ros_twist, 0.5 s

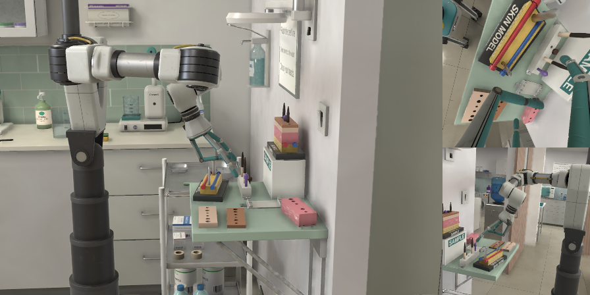R 425 10 88, 41 2 -91, 91 4 41, 171, tips 0 53 154, 96 56 193, -96 56 194. Base. Camera 518 -1808 611, -5 97 -23, 100 5 0

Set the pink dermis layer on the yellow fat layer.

twist: {linear: {x: 0.166, y: -0.145, z: -0.024}, angular: {x: 0.01, y: -0.04, z: 0.35}}
gripper: {position: 0.171}
thumb: {thumb_x: 0.000, thumb_y: 0.000, thumb_z: 0.000}
index: {index_x: 0.000, index_y: 0.000, index_z: 0.000}
middle: {middle_x: 0.000, middle_y: 0.000, middle_z: 0.000}
cmd_vel: {linear: {x: 0.000, y: 0.000}, angular: {z: 0.000}}
